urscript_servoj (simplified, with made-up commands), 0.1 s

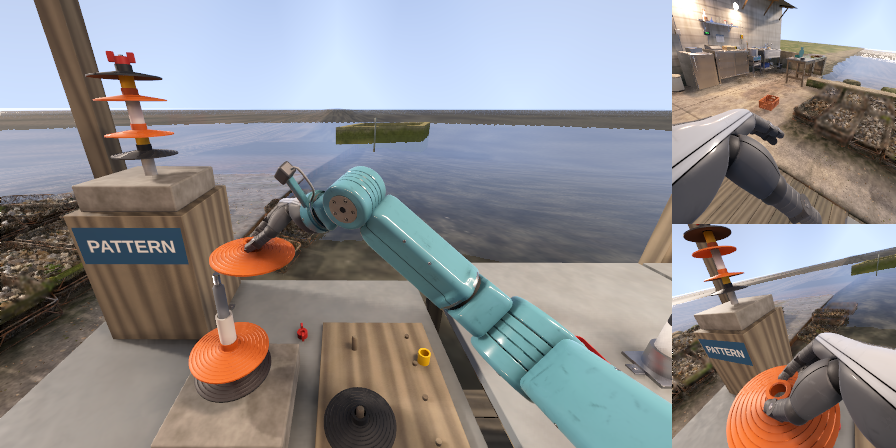R joints 81 19 -43 88 49 -68 80, 657 -8 384, 14 78 -61, 98 -18 0, 17, tips 15 25 125, 14 68 126, 6 44 67. L joints 8 139 21 138 -87 102 12, 379 423 416, 59 39 -70, 55 -83 0, 96, tips 15 12 123, 21 -106 124, 4 -106 125. Torso joints 246. Base. Head -16 23. Camera 183 -25 604, 89 -25 -39, -27 -96 0
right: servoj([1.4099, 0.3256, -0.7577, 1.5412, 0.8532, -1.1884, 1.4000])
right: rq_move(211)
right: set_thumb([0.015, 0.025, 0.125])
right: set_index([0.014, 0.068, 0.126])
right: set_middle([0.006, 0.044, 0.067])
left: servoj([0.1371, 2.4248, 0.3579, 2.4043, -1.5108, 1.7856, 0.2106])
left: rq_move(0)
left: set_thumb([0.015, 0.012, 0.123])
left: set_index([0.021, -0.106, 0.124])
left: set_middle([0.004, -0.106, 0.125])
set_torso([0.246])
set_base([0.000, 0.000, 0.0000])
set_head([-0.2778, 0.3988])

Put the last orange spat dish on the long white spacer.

right: servoj([1.4266, 0.2295, -0.8081, 1.5336, 0.7707, -1.2005, 1.4828])
right: rq_move(251)
right: set_thumb([0.015, 0.031, 0.124])
right: set_index([0.015, 0.062, 0.125])
left: servoj([0.1411, 2.4238, 0.3587, 2.4041, -1.5092, 1.7869, 0.2081])
set_base([0.000, 0.000, -0.0001])
set_head([-0.2760, 0.4001])
